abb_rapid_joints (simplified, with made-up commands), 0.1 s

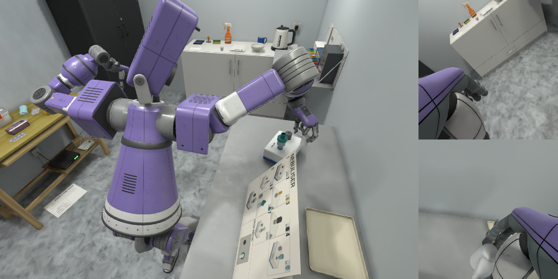R joints 11 130 -17 105 -82 80 -41, 327 -552 228, -1 0 -100, -59 -80 1, 50, tips 15 13 124, 24 78 126, 6 78 125, -10 42 56. L joints 43 86 6 120 79 -80 30, 440 372 307, 0 0 -100, -100 0 0, 96, tips 15 12 123, 21 -106 124, 4 -106 125, -13 -107 122. Torso joints 436. Base. Camera -438 -383 814, 71 24 -66, 29 -96 -4
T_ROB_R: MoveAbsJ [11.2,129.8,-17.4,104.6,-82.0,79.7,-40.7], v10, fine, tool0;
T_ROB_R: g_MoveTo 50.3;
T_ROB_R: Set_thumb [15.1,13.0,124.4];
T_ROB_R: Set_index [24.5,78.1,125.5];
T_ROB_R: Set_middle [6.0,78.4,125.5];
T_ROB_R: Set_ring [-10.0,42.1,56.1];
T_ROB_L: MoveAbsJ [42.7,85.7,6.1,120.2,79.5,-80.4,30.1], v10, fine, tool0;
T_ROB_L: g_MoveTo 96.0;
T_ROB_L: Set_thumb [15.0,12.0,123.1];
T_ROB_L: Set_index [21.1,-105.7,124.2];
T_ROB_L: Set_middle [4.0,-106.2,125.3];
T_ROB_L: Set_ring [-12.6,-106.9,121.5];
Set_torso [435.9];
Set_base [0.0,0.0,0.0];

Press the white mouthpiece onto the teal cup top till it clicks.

T_ROB_R: MoveAbsJ [6.7,132.1,-9.4,108.5,-82.7,79.0,-39.1], v400, fine, tool0;
T_ROB_R: g_MoveTo 35.3;
T_ROB_R: Set_thumb [17.0,40.4,119.2];
T_ROB_R: Set_index [22.8,64.3,123.5];
T_ROB_R: Set_middle [5.9,64.5,122.2];
T_ROB_R: Set_ring [-10.0,42.1,56.0];
T_ROB_L: MoveAbsJ [42.5,85.5,6.4,120.2,79.4,-80.6,30.0], v20, fine, tool0;
Set_base [0.0,-0.1,0.0];
